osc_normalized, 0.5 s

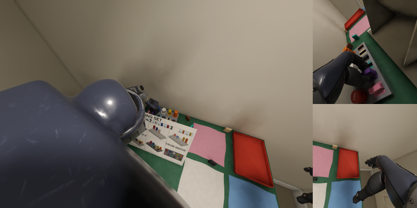R 461 -239 377, 0 0 -100, 100 0 0, 96, tips 15 -12 123, 21 106 124, 4 106 125, -13 107 122, -28 104 102. L 354 450 76, 2 -1 -100, -49 87 -2, 9, tips 15 -35 125, 24 -59 125, 7 -58 126, -10 -43 56, -22 -42 51. Base. Head 52 52. Camera 79 60 802, 38 48 -79, 79 -62 0

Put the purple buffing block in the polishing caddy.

[0.000, 0.000, 0.000, 0.000, 0.000, 0.000, -1.00, 0.000, 0.000, 0.000, 0.000, 0.000, 0.000, 0.000, 0.000, 0.000, 0.000, 0.000, 0.000, 0.000, 0.000, 0.000, 0.007, -0.004, -0.028, -0.001, 0.002, -0.033, 1.00, 0.000, 0.000, 0.000, 0.000, 0.000, 0.000, 0.000, 0.000, 0.000, 0.000, 0.000, 0.000, 0.000, 0.000, 0.000, 0.000, 0.000, 0.000, 0.000, 0.000]
